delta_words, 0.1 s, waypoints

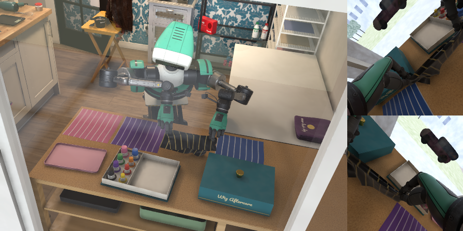R 45 1049 1302, 0 100 0, 0 0 -100, 0, tips 15 37 126, 25 50 126, 7 50 127, -10 43 56, -22 42 51. L 262 1051 1271, 0 100 1, 34 -1 94, 0, tips 13 -37 126, 24 -47 124, 6 -51 126, -10 -43 56, -22 -41 51. Base. Camera 1993, 4 59 81, 100 -7 0

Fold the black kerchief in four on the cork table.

R right 2 down 23 away 20 tipaway 0t501516495i497493497m499493496r500500500l500500500 L right 4 down 22 away 21 tipaway 0 open 1t503484495i498504498m499506497r500500500l500500500 B500500500
